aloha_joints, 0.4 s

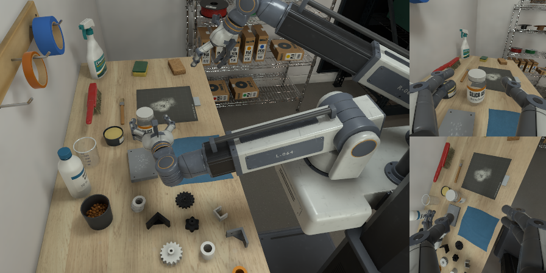R joints -60 108 225 0 -80 128, 415 460 310, 23 40 -89, 41 -87 -28, 86, tips 0 -52 146, 12 51 146, -12 51 146. L joints 88 74 47 86 -76 -14, 305 664 172, 98 18 -14, 18 -98 1, 84, tips 0 52 145, 12 -50 147, -12 -50 147. Torso joints 702. Camera -424 639 817, 69 -15 -70, -18 -98 4
[1.533, 1.298, 0.047, 1.496, -1.327, -0.240, 0.67, 0.000, 0.052, 0.145, 0.012, -0.050, 0.147, -0.012, -0.050, 0.147, -1.044, 1.879, 0.225, 0.003, -1.404, 2.226, 0.68, 0.000, -0.052, 0.146, 0.012, 0.051, 0.146, -0.012, 0.051, 0.146, 0.702]

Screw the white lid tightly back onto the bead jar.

done
